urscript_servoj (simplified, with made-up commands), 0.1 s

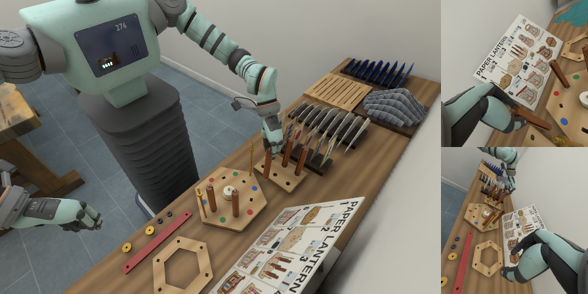R joints 68 92 -72 107 128 -51 -15, 460 -318 291, 0 0 -100, 64 77 0, 16, tips 13 20 104, 13 60 105, 5 36 62. L joints 45 31 -29 90 65 -88 42, 567 138 201, 0 0 -100, -91 41 0, 7, tips 13 -25 105, 13 -52 106, 6 -38 53. Torso joints 329. Base. Camera 785 -234 689, -51 44 -74, 70 71 -7
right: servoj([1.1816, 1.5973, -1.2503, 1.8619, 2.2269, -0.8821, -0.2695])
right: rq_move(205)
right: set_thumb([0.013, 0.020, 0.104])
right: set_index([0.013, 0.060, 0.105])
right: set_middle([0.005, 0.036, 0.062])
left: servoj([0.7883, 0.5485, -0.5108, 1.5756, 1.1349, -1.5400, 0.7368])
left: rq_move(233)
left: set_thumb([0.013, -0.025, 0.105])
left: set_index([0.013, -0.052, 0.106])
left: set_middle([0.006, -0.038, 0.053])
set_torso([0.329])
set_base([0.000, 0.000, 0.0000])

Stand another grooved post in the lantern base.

right: set_thumb([0.013, 0.019, 0.105])
right: set_index([0.013, 0.060, 0.106])
left: servoj([0.7874, 0.5478, -0.5289, 1.6216, 1.2236, -1.5435, 0.6334])
left: rq_move(255)
left: set_thumb([0.014, -0.033, 0.103])
left: set_index([0.014, -0.043, 0.103])
